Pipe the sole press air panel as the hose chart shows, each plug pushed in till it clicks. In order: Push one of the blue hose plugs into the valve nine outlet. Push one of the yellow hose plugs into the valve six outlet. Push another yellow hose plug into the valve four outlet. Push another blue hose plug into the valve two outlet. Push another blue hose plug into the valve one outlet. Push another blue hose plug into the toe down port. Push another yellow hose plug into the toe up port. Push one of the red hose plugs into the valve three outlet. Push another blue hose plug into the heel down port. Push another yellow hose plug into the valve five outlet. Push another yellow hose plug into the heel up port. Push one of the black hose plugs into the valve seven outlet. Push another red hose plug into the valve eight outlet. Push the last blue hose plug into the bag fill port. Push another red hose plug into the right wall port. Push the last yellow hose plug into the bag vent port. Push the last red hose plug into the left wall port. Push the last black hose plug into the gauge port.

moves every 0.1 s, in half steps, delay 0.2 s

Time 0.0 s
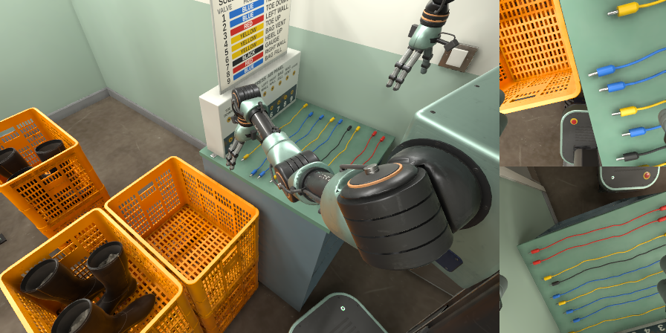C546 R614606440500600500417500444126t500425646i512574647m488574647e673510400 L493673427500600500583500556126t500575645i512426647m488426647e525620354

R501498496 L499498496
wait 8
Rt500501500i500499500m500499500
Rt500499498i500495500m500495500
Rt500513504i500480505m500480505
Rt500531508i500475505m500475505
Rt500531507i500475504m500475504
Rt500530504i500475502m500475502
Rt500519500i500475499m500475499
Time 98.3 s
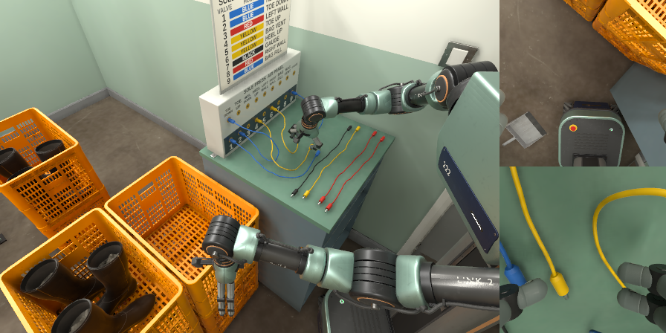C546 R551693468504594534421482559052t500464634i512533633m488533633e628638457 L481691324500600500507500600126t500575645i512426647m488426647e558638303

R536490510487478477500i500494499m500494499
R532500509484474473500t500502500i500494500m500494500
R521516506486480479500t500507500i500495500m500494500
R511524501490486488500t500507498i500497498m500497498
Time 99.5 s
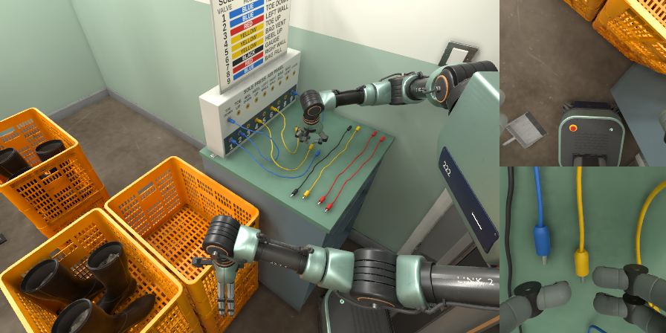C546 R558695470517596524409505542015t500483629i512515630m488515630e628631462 L481691324500600500507500600126t500575645i512426647m488426647e558638303

R503532497
R501526498
R502516499
R502508499
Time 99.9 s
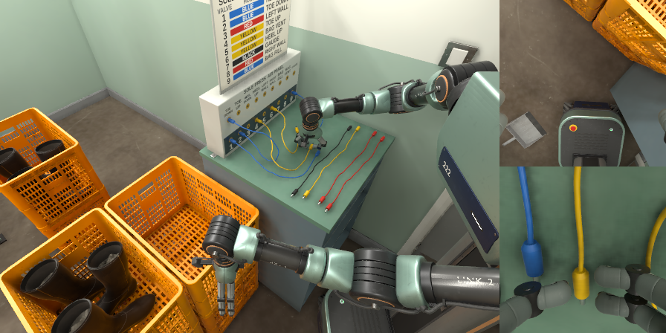C546 R559703470517596524410505542017t500482630i512517631m488517631e628637458 L481691324500600500507500600126t500575645i512426647m488426647e558638303

hold
hold
Rt500505500i500497501m500496500
Rt500506500i500496501m500495500
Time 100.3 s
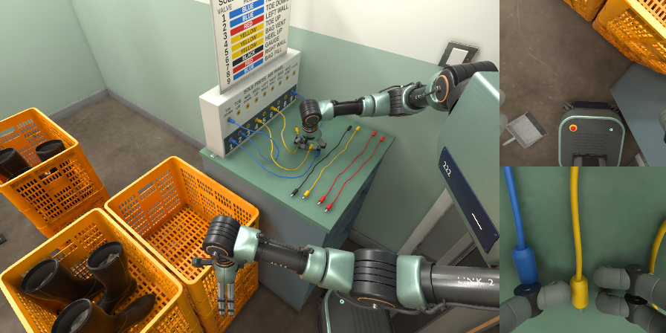C546 R558704470517596524409505542017t500482630i512516630m488517631e628639456 L481691324500600500507500600126t500575645i512426647m488426647e558638303

R503498497i500496501m500495500
Rt500504500i500496501m500495500
Rt500498500i500496501m500499500
Rt500499499i500499500m500499499
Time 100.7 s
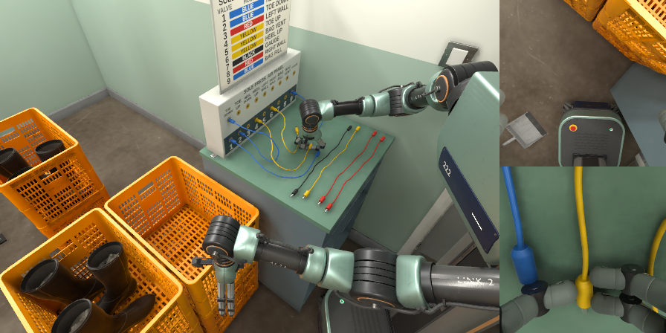C546 R558704470517596524410505542008t500487630i512513630m488513631e628639456 L481691324500600500507500600126t500575645i512426647m488426647e558638303

Rt500506495i500495497m500494496
Rt500515490i500490494m500488493
Rt500519487i500486491m500484490
hold
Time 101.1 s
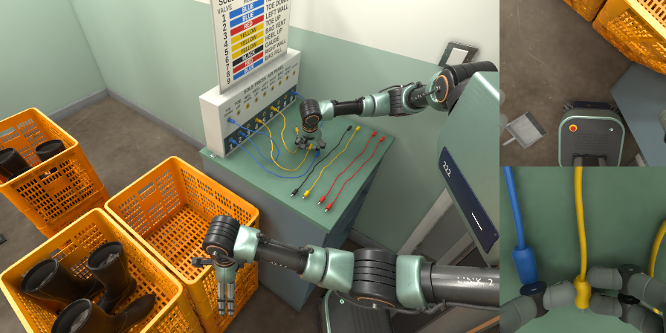C546 R559704470517596524410505542008t500487629i512511630m488512630e628639456 L481691324500600500507500600126t500575645i512426647m488426647e558638303

Rt500517488i500487492m500484491
Rt500515489i500488493m500486492
R502498499t500514491i500489494m500487493
hold
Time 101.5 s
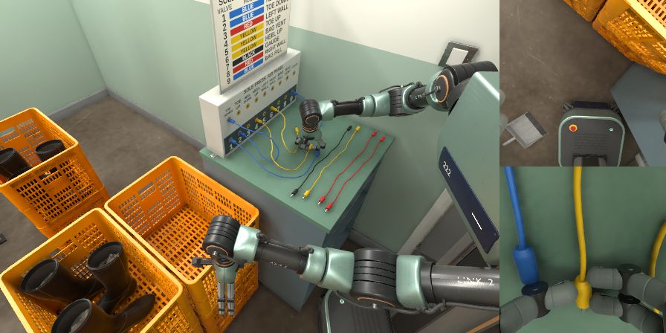C546 R559704470517596524410505542007t500488629i512511630m488512631e628639456 L481691324500600500507500600126t500575645i512426647m488426647e558638303

R502496499
R501486498t500515490i500488493m500486492
R500474494502498499500
R496464493500492500500t500513491i500490494m500487493
R488456489498484501500
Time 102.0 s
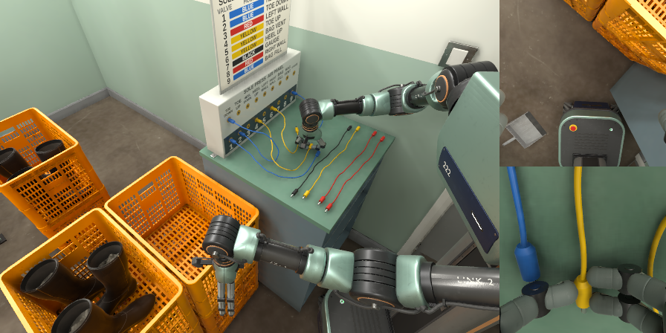C546 R558703470517596524409505542007t500488629i512511630m488512631e628639457 L481691324500600500507500600126t500575645i512426647m488426647e558638303

R466438485498468501500
R442422479496452501500
R422420477494444502500
R410424478492442500500
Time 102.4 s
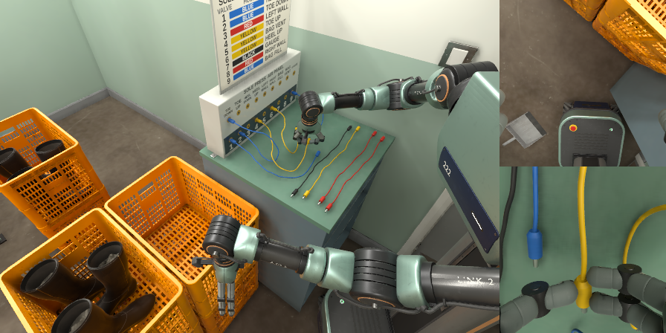C546 R553693468512596526404505527007t500488629i512511630m488512631e626635459 L481691324500600500507500600126t500575645i512426647m488426647e558638303

R408432483494444502500t500514490i500489493m500486491
R404434486495442506500t500513491i500489494m500487492
R401438489496442507500
R398442492496442509500
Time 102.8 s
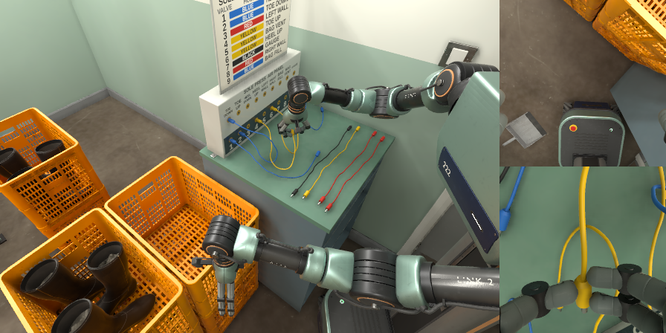C546 R535678464501597524401504486007t500488629i512511630m488512631e613640455 L481691324500600500507500600126t500575645i512426647m488426647e558638303

R397446497498442513500
R397452503498442515500t500514491i500489493m500486492
R399460511501444516500t500516489i500487492m500485491
R409470516503448516500t500518487i500486490m500483489
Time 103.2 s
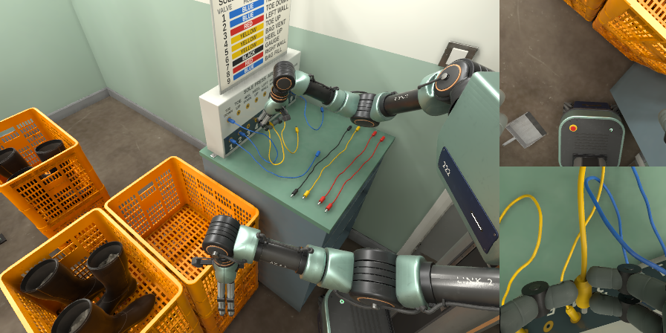C546 R513667463485597518415497448007t500488629i512511631m488512631e596642448 L481691324500600500507500600126t500575645i512426647m488426647e558638303

R434484517501460512500i500485490m500482489
R462494513500474508500
R487500506501488504500
Rt500515489i500487492m500485490
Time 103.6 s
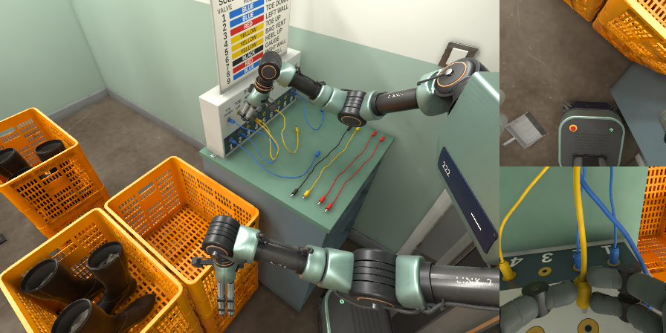C546 R496662466473596511436490424007t500488630i512511631m488512631e584638445 L481691324500600500507500600126t500575645i512426647m488426647e558638303

R504498499t500513491i500489493m500487492
hold
R502496499
R495492506500504500500
R489486514499506498500
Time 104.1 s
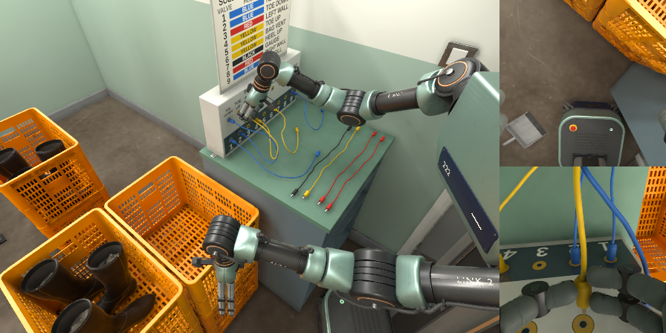C546 R494662467471595510439490421007t500488630i512511631m488512631e583637445 L481691324500600500507500600126t500575645i512426647m488426647e558639303

R489490512
R492496507
R493502504
R493502506
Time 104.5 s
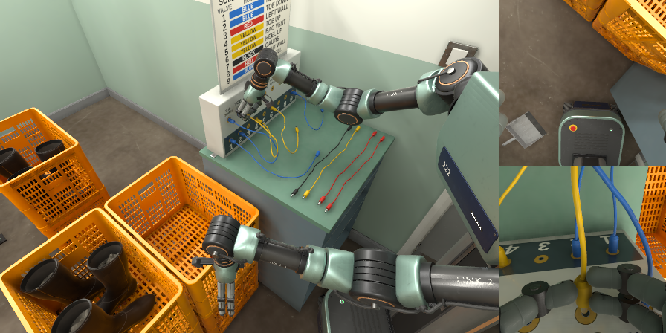C546 R492661469472595511437490423007t500488630i512511631m488512631e580635444 L481691324500600500507500600126t500575645i512426647m488426647e558638303

R493500506
R492498507
R490496507
R490498509t500515490i500488492m500485491
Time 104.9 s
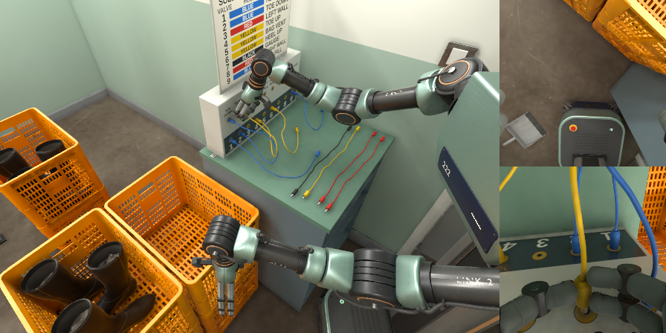C546 R491662471472596511437490423007t500488630i512511631m488512631e578634443 L481691324500600500507500600126t500575645i512426647m488426647e558639303

R487498512t500517489i500486491m500484490
R487498512t500518487i500485490m500482488
R486498515501502502500
R484498515
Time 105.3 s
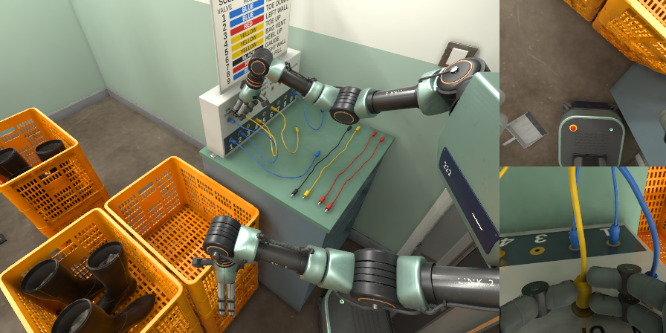C546 R489662472473596510437490423007t500488630i512511631m488512631e576633442 L481691324500600500507500600126t500575645i512426647m488426647e558638303

R486498515t500519486m500483490
hold
hold
R495496506t500510494i500492496m500491496
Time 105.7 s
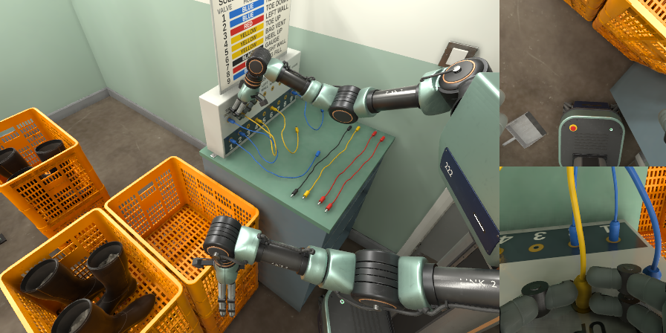C546 R488662473473596510437490423007t500488630i512511631m488512631e574632442 L482691323500600500507500600126t500575645i512426647m488426647e558638303

R502498501t500499500i500499500m500499500
R507498496t500498500i500502500m500501500
R512496492t500497500i500503500m500503500
R519486488t500496500i500505500m500505500
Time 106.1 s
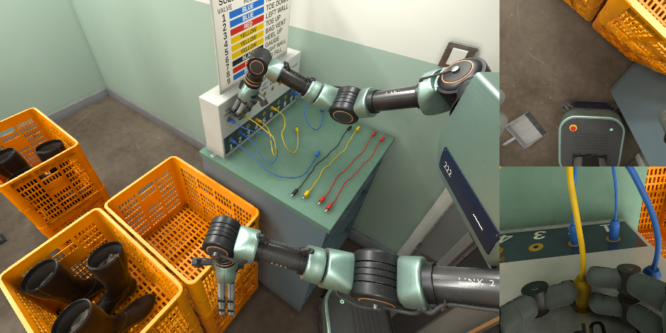C546 R488662473472595511437490423007t500487630i512511631m488512631e575632442 L481691324500600500507500600126t500575645i512426647m488426647e558638303

R523474485t500496500i500505500m500505500
R522468483500498500500m500503500
R525472478500494500500
R542474457504482499500
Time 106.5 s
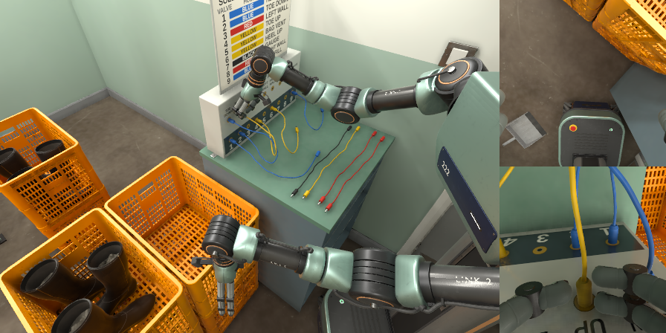C546 R491659471472595511437490423016t500483630i512516631m488517631e578634444 L481691324500600500507500600126t500575645i512426647m488426647e558639303

R563478430506470498500
R579494413508462498500
R587512404508458498500
R584530403507456496500
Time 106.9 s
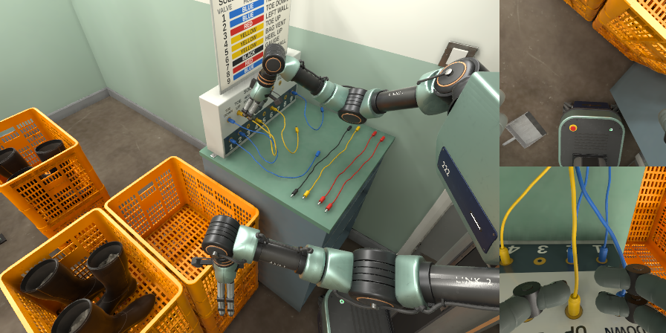C546 R500655461471595510448493415018t500482630i512517631m488517631e585636447 L481691324500600500507500600126t500575645i512426647m488426647e558638303

R579546406505454496500
R570560413501452496500
R568572418497452497500
R561584424495450497500
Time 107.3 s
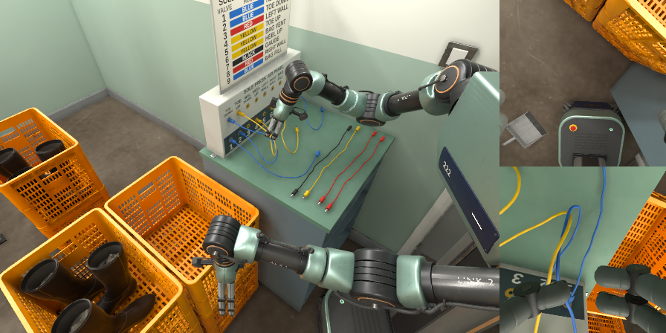C546 R516662442470595506477499403018t500482630i512517631m488517631e601643450 L481691324500600500507500600126t500575645i512426647m488426647e558638303

R551586433493452498500
R535574450493460498500
R522552469493472498500
R511528486496486499500
